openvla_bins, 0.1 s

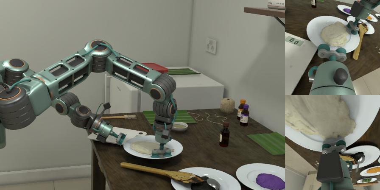R 68 221 1406, -5 95 30, 96 -3 29, 0. L -73 175 1502, 87 49 0, -15 27 -95, 40. Camera 641, 4 -96 -27

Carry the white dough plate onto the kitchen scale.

128 127 128 126 127 127 0 130 130 128 128 128 128 255
